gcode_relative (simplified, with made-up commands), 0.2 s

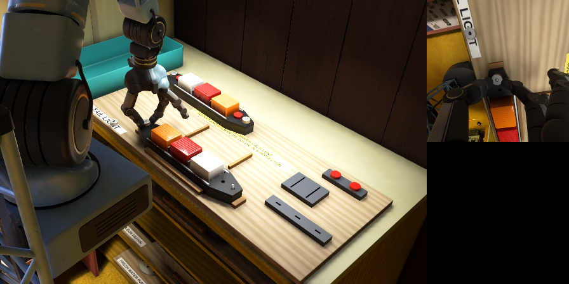R 524 280 80, 0 4 -100, 94 -34 -1, 16, tips 0 -22 175, 30 107 170, 0 17 177, -30 107 170. Base. Camera -221 -559 827, 63 50 -60, 64 -76 4

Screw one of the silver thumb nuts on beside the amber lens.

G91 G1 X-0.9 Y0.2 Z0.0 A-0.1 B0.3 C-19.0 S1.5
M100 (thumb) 0.0 -2.4 0.7
M100 (middle) 0.0 3.6 2.1
